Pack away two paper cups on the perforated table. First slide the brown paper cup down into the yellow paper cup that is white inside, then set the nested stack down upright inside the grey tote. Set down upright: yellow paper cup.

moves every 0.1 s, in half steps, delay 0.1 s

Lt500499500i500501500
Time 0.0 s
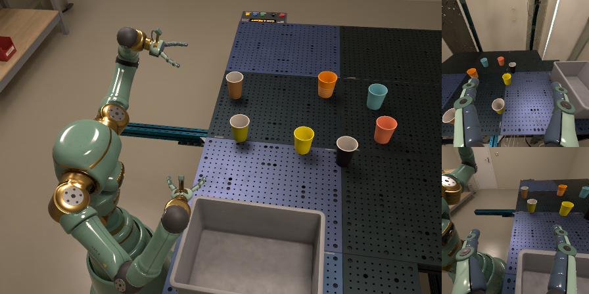C547 R461726426506531595600500494083t500451596i500549597e421762372 L456688520594530483479509403083t500550596i500451597e399723565

R488500486 L512508510500496504500t500490500i500512500
R472500466 L534522526498488508500t500488500i500512500
R457498443 L554536543496482512500t500489500i500511500
R445498429 L569544555494478516500t500492500i500510500
R439500421 L575550561496474518500t500494500i500511500
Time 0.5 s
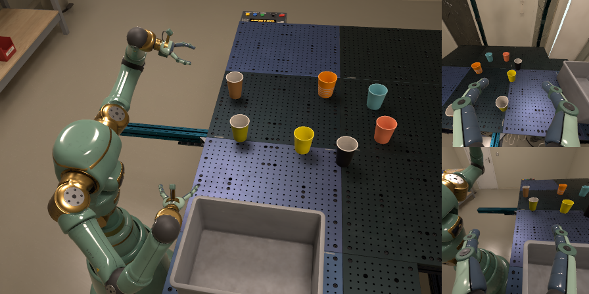C547 R455726420506531595600500494083t500450596i500549597e416762368 L463692525593534489486506401064t500538597i500463597e404726565

R437500419 L573552565496472518500t500495500i500511500
R437500419 L569554565496474518500t500495500i500511500
R439500421 L567558567494474518500t500494500i500511500
R447498433 L565560569494472518500t500493500i500505500
R459498450 L563562569496472518500t500492500i500505500
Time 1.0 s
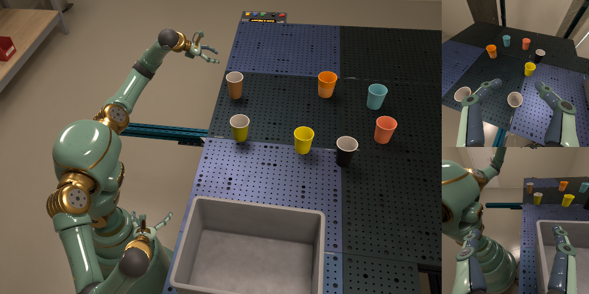C547 R438726396506531595600500493083t500450596i500549597e399763358 L484708544585551510512500401037t500528597i500480597e412733564

R474500470 L557562571496472518500t500492499i500502499
L553566573496472518500t500492498i500516495
L545570575494472518500t500496500i500501500
R500498502 L539574574494474518500t500492498i500511496
L531576574496474520500t500500501i500494502
